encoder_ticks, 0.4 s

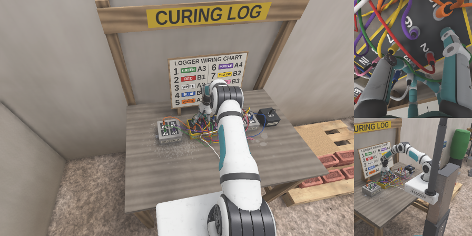R joints 12 73 58 -7 48 -7, 728 -162 84, 0 -10 -100, 100 0 0, 8, tips 0 -13 132, 90 -29 145, 5 8 129, -8 12 133, -98 -32 141. Torso joints 884. Base. Camera 19 172 976, 63 -12 -76, -18 -98 0
2181,2873,2710,1965,2596,1968,8,0,-13,132,90,-29,145,5,8,129,-8,12,133,-98,-32,141,884,0,0,2048

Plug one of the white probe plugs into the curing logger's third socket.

2195,2882,2698,2009,2603,1925,0,0,-12,129,104,-33,137,7,10,130,-7,10,130,-104,-33,137,883,0,0,2048
